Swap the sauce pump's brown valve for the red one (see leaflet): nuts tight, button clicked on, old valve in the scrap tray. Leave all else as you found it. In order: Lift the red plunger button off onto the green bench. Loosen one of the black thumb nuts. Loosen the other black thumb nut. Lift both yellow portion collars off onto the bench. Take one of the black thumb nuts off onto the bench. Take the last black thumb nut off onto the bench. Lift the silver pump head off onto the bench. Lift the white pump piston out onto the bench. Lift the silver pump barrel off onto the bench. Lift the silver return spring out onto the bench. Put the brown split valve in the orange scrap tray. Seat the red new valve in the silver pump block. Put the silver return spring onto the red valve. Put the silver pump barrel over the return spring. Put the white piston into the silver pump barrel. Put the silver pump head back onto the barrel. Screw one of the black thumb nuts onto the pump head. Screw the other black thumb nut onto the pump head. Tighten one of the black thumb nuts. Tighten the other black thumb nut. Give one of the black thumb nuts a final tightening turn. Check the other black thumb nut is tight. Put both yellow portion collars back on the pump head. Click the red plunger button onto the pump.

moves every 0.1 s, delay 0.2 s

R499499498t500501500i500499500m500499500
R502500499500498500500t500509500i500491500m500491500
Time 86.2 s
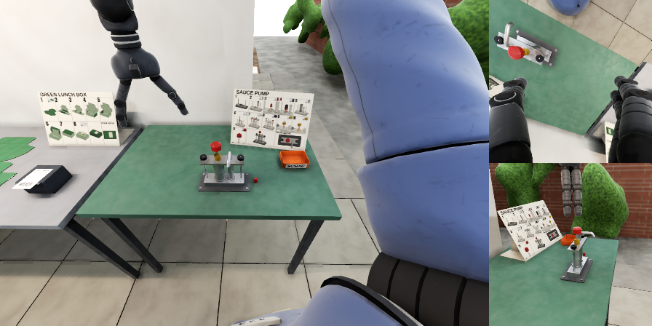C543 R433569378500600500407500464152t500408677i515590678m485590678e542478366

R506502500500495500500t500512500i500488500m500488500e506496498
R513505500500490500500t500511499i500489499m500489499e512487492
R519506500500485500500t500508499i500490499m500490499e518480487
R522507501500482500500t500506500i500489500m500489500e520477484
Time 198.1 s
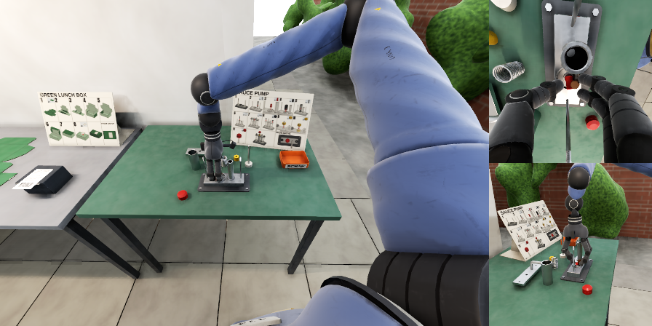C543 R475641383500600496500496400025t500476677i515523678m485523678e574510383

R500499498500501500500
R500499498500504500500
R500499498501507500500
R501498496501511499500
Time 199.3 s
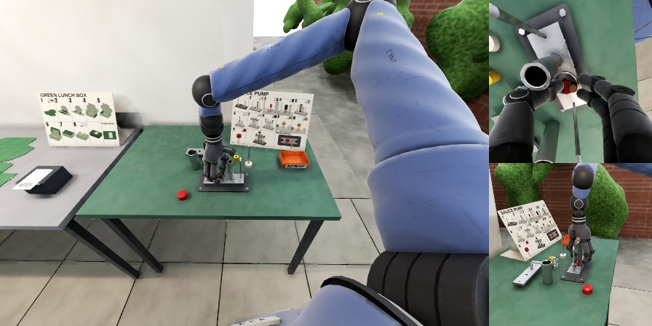C543 R477641381500600499456499410024t500476677i515523678m485523678e577512383

hold
R500499498500501500500
hold
hold
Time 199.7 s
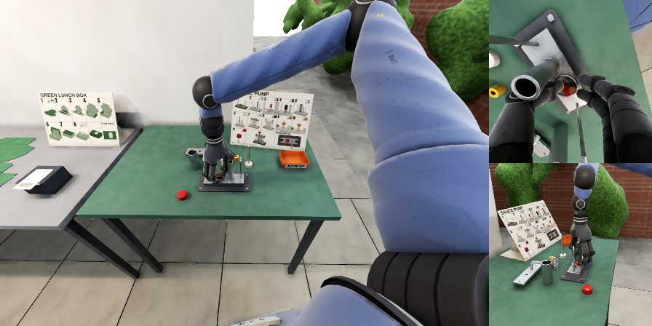C543 R477641380500600500444500417024t500476677i515523678m485523678e577513384

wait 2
R498499497
R497499495
hold
R499499498
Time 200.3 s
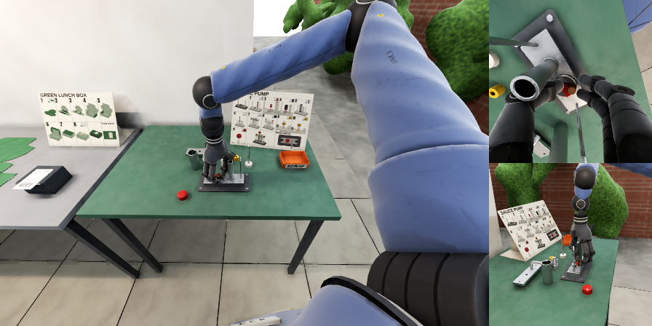C543 R477641380499600500444500417024t500476677i515523678m485523678e577513384

hold
hold
Rt500502500i500499500m500499500
Rt500506500i500495500m500495500
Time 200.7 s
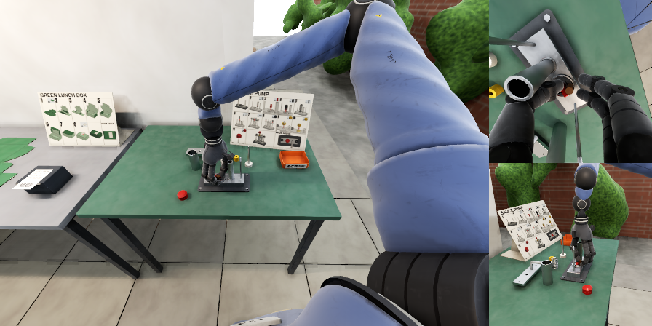C543 R477641379500600500444500417024t500476677i515523678m485523678e577513384

Rm500495500
Rt500506500i500495500m500495500
Rt500507499i500495500m500495500
Rt500507499i500495500m500495500
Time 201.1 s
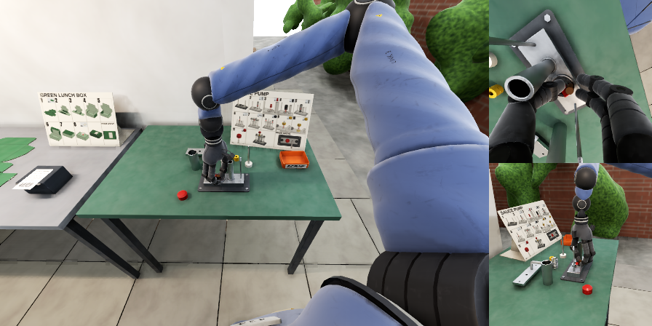C543 R477641379500600500444500417018t500479677i515520678m485519678e577513384

Rt500507499i500495500m500495500
Rt500502499i500495500m500499500
Ri500495500
Ri500495500
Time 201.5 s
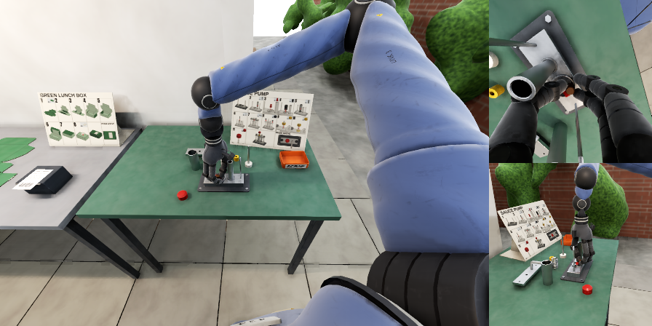C543 R477641379500600501444500417010t500483678i515514678m485515679e576513384

Rt500505499i500499500m500497499
Rt500508497i500498498m500495498
Rt500511496i500497497m500493497
Rm500493498
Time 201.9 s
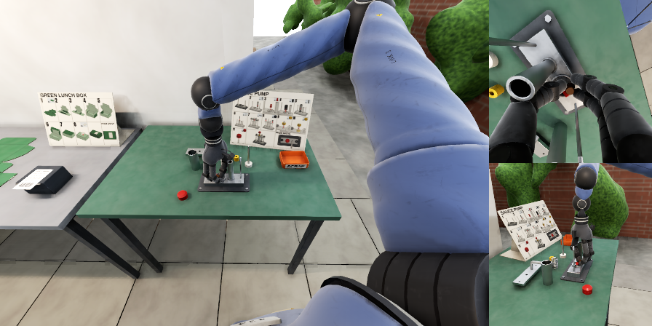C543 R477641379500600501444500417008t500482677i515509678m485515679e576513384

Ri500498499
Rm500493498
hold
hold
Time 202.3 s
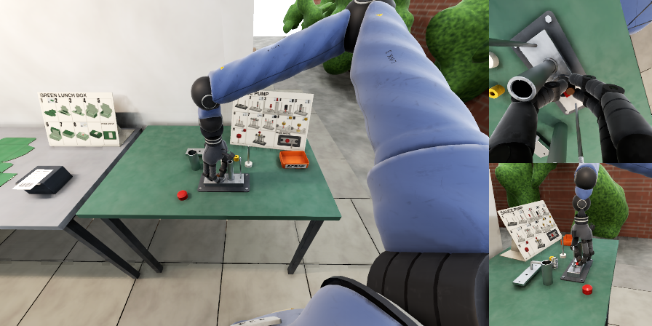C543 R477641379500600501444500417004t500484677i515506676m485514678e576513384

R499499499
R499498499
R499497498
R499496498
